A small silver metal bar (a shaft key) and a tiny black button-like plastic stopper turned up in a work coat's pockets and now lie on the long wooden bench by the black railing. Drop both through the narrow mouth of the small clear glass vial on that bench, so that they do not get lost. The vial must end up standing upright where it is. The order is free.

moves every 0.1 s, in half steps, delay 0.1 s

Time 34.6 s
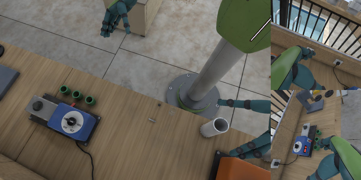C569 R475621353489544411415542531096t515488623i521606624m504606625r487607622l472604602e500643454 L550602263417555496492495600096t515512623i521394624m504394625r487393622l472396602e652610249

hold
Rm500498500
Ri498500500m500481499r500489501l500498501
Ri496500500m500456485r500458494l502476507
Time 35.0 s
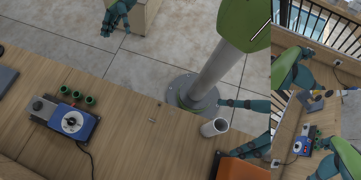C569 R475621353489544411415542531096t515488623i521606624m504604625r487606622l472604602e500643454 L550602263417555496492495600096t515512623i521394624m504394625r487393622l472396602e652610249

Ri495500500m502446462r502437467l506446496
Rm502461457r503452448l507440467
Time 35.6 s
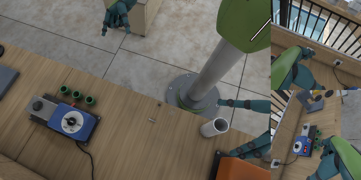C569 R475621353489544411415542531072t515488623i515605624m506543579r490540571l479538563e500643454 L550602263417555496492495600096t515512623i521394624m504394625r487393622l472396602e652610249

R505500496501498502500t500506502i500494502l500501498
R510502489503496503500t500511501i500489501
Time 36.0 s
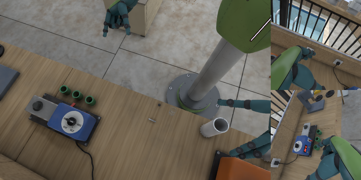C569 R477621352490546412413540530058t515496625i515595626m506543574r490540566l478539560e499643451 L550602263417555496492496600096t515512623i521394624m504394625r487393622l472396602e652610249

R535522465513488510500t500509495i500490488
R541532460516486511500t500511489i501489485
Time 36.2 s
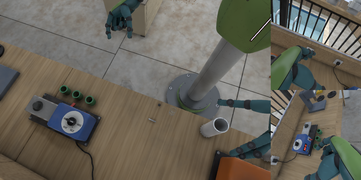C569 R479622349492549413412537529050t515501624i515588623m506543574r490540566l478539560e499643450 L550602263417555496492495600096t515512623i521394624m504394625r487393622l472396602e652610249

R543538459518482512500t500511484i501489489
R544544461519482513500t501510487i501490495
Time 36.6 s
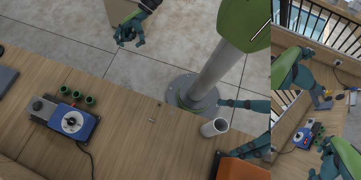C569 R490632340498561421405524521026t516517608i517572608m506543574r490540566l478539560e497646440 L550602263417555496492496600096t515512623i521394624m504394625r487393622l472396602e652610249

R542552462519482513500t501510499i501494499
R543556464519482513500t499499499i500497498l501500499e499510468
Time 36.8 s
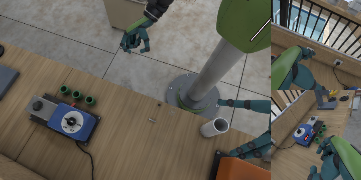C569 R495638336500566425403518516017t517524606i517568608m506543574r490540566l478539560e497648436 L550602263417555496492496600096t515512623i521394624m504394625r487393622l472396602e652610249

R543558464518482512500t500503498i501492496m500500497r500500498l501500498e501512467
R540560463518482512500t500498500i500499500m500500501r500501500l501500500e502516464
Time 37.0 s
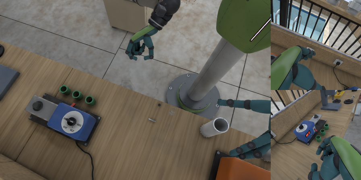C569 R500645332501571430401512510015t516525606i518565607m506543574r490540566l479539559e497649432 L550602263417555496492496600096t515512623i521394624m504394625r487393622l472396602e652610249

R540566463518484512500t501502501i500501502m500500501r500500501l500500501e505520463
R539566465516484512500i500501502r500500501e506520464
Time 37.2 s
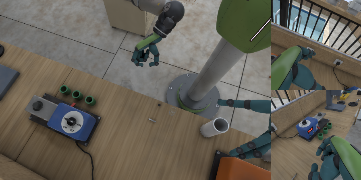C569 R504652328502576435400507504013t517526606i518563606m506543573r490540565l479539559e498651428 L550602263417555496492496600096t515512623i521394624m504394625r487393622l472396602e652610249

R536566467516484512500t501507498i501493498m500500498r500500498l500500498e507520466
R536570467517484510500t500502500i499500500m500501500r499500500l500499500e509522466
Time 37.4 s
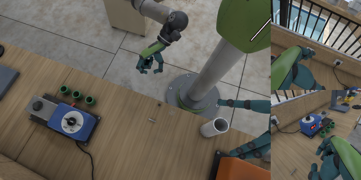C569 R508657326502579439400503500013t517526607i518565608m506543574r490540566l479539560e498652426 L550602263417555496492496600096t515512623i521394624m504394625r487393622l472396602e652610249

R534570468516486511500i499503501m500500501r500500501e510522467
R530572469516486511500t500499501r500500501l500500501
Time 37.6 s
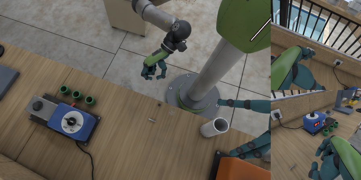C569 R512667321503584446400498492009t518530606i518562607m506544573r490540565l479539559e500656421 L550602263417555496492496600096t515512623i521394624m504394625r487393622l472396602e652610249

R527574471515486509500
R522574475512488508500
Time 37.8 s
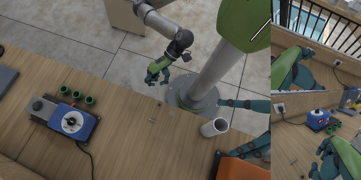C569 R516675318502587451401495487010t518529606i517565608m506543574r490540566l479539560e501658418 L550602263417555496492496600096t515512623i521394624m504394625r487393622l472396602e652610249

R518572477510490507500e512520484
R512566482507494506500e510516489
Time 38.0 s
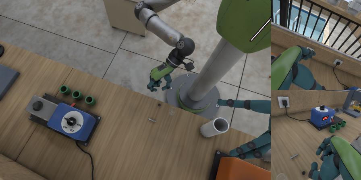C569 R517682316502589454402493483010t518529606i517565608m506543574r490540566l479539560e502660417 L550602263417555496492496600096t515512623i521394624m504394625r487393622l472396602e652610249

R507558486503496503500
R504548489
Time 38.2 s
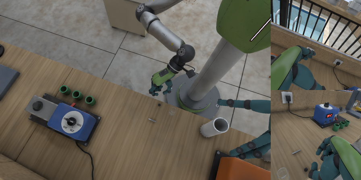C569 R519691314501590457402491480010t518529606i517565608m506543574r490540566l479539560e504663415 L550602263417555496492496600096t515512623i521394624m504394625r487393622l472396602e652610249

R499536494
R498526496
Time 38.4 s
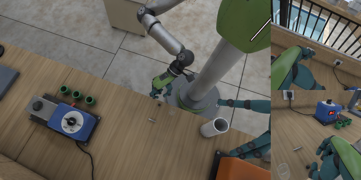C569 R519696313501590457403491479010t518529606i517565608m506543574r490540566l479539560e505665415 L550602263417555496492496600096t515512623i521394624m504394625r487393622l472396602e652610249

R499516498
hold
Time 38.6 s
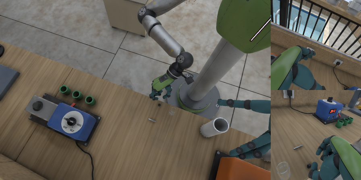C569 R519698313501590457403491480010t518529606i517565608m506543574r490540566l479539560e506666415 L550602263417555496492496600096t515512623i521394624m504394625r487393622l472396602e652610249

hold
R500502500
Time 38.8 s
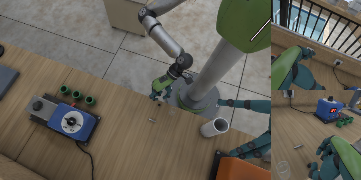C569 R519698312501590457403491480010t518529606i517565608m506543574r490540566l479539560e506666415 L550602263417555496492495600096t515512623i521394624m504394625r487393622l472396602e652610249

R498512496
R497524493
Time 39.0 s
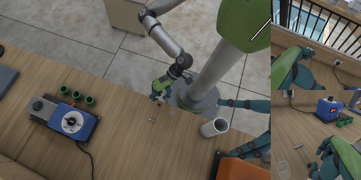C569 R519699312501590457403491480010t518529606i517565608m506543574r490540566l479539560e506666415 L550602263417555496492495600096t515512623i521394624m504394625r487393622l472396602e652610249

R498530490e504506494
R498534490
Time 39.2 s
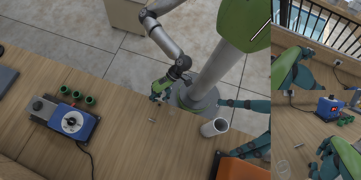C569 R519703311501590457402491480010t518529606i517565608m506543574r490540566l479539560e507667415 L550602263417555496492496600096t515512623i521394624m504394625r487393622l472396602e652610249

R496536491
R498538495
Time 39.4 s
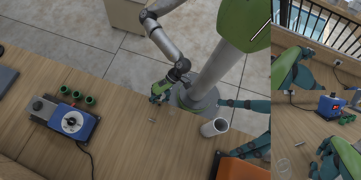C569 R518707310501590457403491480010t518529606i517565608m506543574r490540566l479539560e508668415 L550602263417555496492495600096t515512623i521394624m504394625r487393622l472396602e652610249

R498532496
R500526500
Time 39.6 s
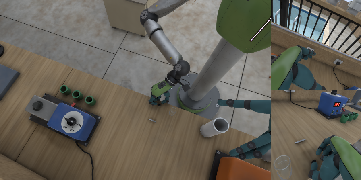C569 R518711310501590457403491480010t518529606i517565608m506543574r490540566l479539560e509670415 L550602263417555496492496600096t515512623i521394624m504394625r487393622l472396602e652610249

R500514500
R500504500
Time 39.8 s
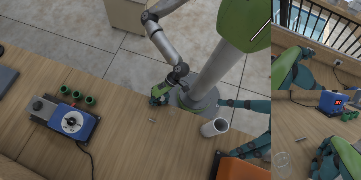C569 R518712310501590457402491480010t518529606i517565608m506543574r490540566l479539560e509670415 L550602263417555496492496600096t515512623i521394624m504394625r487393622l472396602e652610249

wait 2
Rt500505500i501495500
hold
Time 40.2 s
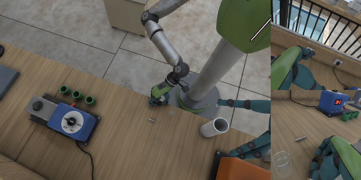C569 R518712310501590457402491480010t518529606i517565608m506543574r490540566l479539560e509671415 L550602263417555496492495600096t515512623i521394624m504394625r487393622l472396602e652610249

Ri501495500
Ri500495500
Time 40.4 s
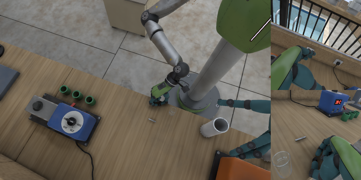C569 R518712310501590457402491480004t518533606i518561608m506543574r490540566l479539560e509671415 L550602263417555496492495600096t515512623i521394624m504394625r487393622l472396602e652610249

Rt500501500i500495500
Rt500502500i501495500
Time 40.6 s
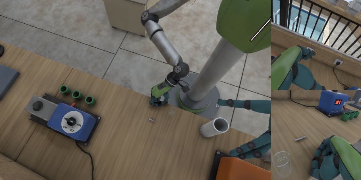C569 R518712310501590457402491480002t518534606i518558608m506543574r490540566l479539560e509671415 L550602263417555496492495600096t515512623i521394624m504394625r487393622l472396602e652610249

Rt500503500i501495500
Rt500503500i500497500
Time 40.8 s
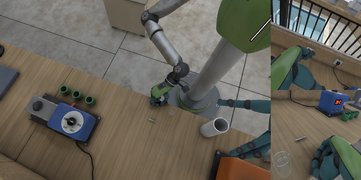C569 R518712310501590457402491480000t518535606i519556608m506543574r490540566l479539560e509671415 L550602263417555496492495600096t515512623i521394624m504394625r487393622l472396602e652610249

Rt500500499i500498498m500500499r500500499
Rt500501498i500497497m500500497r500500497l500500498
